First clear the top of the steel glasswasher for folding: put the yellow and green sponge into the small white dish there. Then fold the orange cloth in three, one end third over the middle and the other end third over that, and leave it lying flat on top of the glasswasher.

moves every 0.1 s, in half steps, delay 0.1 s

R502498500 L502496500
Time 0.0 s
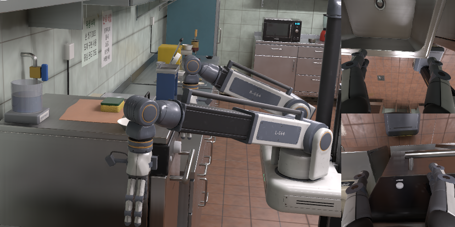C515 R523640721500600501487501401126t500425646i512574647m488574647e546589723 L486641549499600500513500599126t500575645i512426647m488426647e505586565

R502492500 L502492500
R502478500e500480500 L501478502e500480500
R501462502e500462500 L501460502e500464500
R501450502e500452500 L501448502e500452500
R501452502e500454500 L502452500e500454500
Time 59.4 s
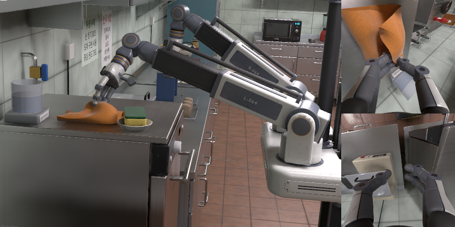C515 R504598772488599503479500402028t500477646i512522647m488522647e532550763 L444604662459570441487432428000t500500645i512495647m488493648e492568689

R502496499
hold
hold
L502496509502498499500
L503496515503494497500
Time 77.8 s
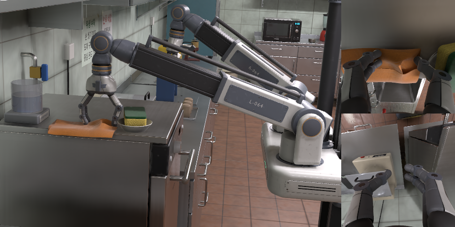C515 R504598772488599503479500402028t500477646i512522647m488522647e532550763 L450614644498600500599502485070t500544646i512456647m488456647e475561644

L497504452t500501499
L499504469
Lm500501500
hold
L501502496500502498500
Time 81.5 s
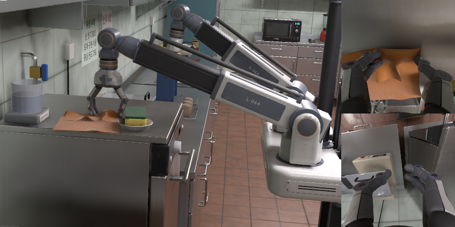C515 R504598772488599503479500402028t500477646i512522647m488522647e532550763 L453614671498600500597502476069t500544645i512457646m488458647e477561668

hold
hold
hold
L500482500t500496500i500504500m500503500
L498470500500500500500t500485498i500512499m500512499
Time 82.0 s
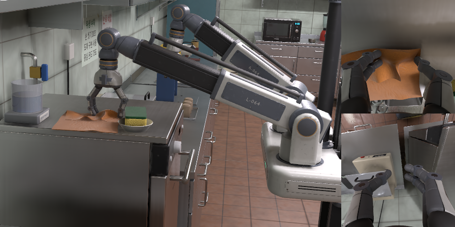C515 R504598772488599503479500402028t500477646i512522647m488522647e532550763 L453614672499600500597501474070t500544645i512457646m488457646e477561668

L488468489501498502500t500475495i500519498m500520497
L480476481501494502500t500502500i500500501m500499500
L473488475501494502500
L481496483501496502500i500491501
L494500492
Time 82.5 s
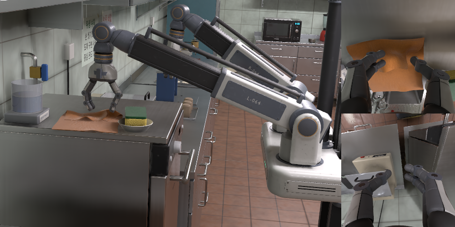C515 R504598772488599503479500402028t500477646i512522647m488522647e532550763 L447609668497600501597503477057t500538645i512463647m488463646e474556665

hold
hold
L495502495500498500500
L484508488500496502500
L485508486
hold
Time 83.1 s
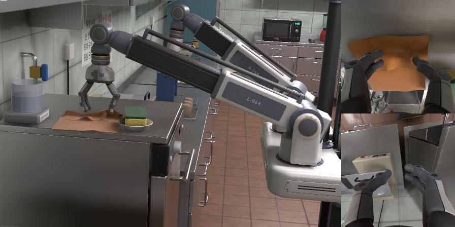C515 R504598772488599503479500402028t500477646i512522647m488522647e532550763 L445610667496600501598504479063t500540645i512461647m488461646e472557663

hold
hold
L502498500
hold
L502498500
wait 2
L503498503499502498500
L506504508499504496500
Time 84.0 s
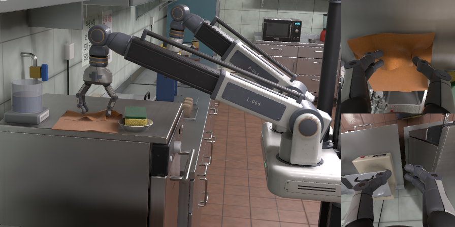C515 R504598772488599503479500402028t500477646i512522647m488522647e532550763 L444611666496600501598504479063t500540645i512460647m488461646e471558662

L508508510499506496500
L506506508
hold
L504498501
hold
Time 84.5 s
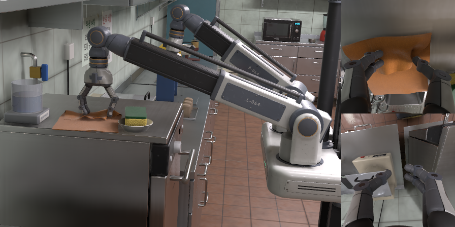C515 R504598772488599503479500402028t500477646i512522647m488522647e532550763 L445613668499600500597501476063t500540645i512460647m488461646e470559664

L502500499
hold
hold
hold
L504488499
L506482501
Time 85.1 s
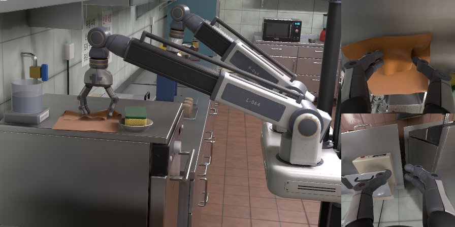C515 R504598772488599503479500402028t500477646i512522647m488522647e532550763 L445613667499600500597501476063t500540645i512460647m488461646e470560664

L504484509
L504494516
L502502511
L501510504
L500512500
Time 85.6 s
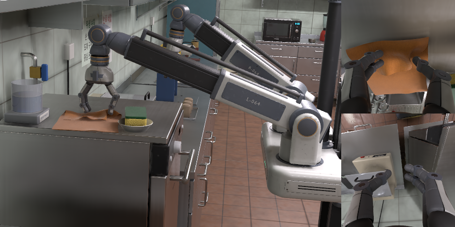C515 R504598772488599503479500402028t500477646i512522647m488522647e532550763 L446611670499600500597502476063t500540645i512460647m488461646e471558666

L500512500
L500506498
L502502499
hold
hold
Lt500505500i500496500m500496500
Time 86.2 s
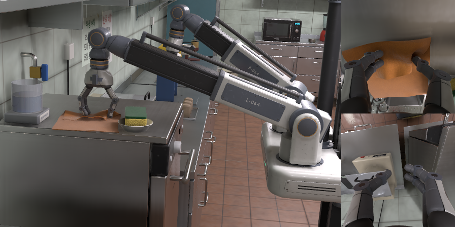C515 R504598772488599503479500402028t500477646i512522647m488522647e532550763 L445614670499600500597501476063t500540645i512460647m488461646e470560666

L507498498t500515500i500488500m500487500
L511498497t500524499i500482500m500482500
L513498497t500523498i500483499
L511498497t500517498i500486499m500492500
L509498498i500494499
